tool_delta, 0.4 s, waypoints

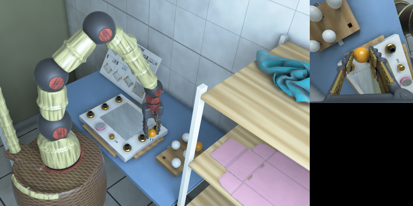R 39 1168 1113, 1 100 0, -95 1 -31, 42. Base. Camera 1307, 3 66 75, 100 -5 0

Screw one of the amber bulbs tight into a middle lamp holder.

R446529498500499468498 B500500500
